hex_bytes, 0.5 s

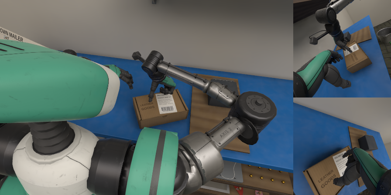R 51 611 558, -17 97 -17, 72 24 65, 55, tips 15 -1 124, 15 94 126, 6 43 74, -10 40 66, -21 39 59. L -110 553 536, 22 97 6, -93 23 -30, 80, tips 15 1 125, 21 -94 125, 4 -94 125, -13 -95 122, -27 -95 107. Base. Camera 1513, 0 74 67, 100 0 0

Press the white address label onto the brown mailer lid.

81682D8F580080080070180080080080080080080080080080080080080080080080080080080080080029A800800800800800800800800800800800800800800800800800800
